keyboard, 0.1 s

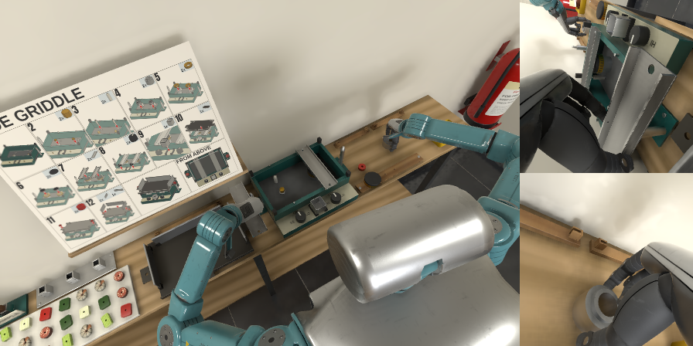R 400 911 716, -1 100 0, 5 0 100, 39, tips 15 9 124, 15 84 126, 7 43 74. L -136 794 403, -26 82 51, -89 0 -46, 30, tips 14 -15 124, 15 -75 125, 6 -45 63. Base. Camera 912, -10 83 55, 99 12 0

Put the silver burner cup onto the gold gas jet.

R> x6 thumb 1 2 0 index 0 -2 0 L> x15
